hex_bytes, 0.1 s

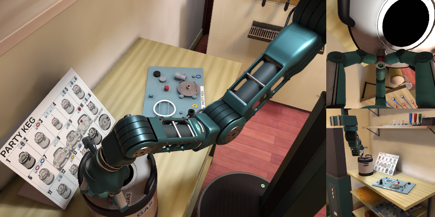R -121 653 314, 0 100 0, 100 0 9, 18, tips 0 -17 136, 15 9 136, -15 9 136. Base. Camera 1705, 0 73 68, 100 0 0

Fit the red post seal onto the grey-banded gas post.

7FE80882B800800800FA7800800800800800800800800800800800800
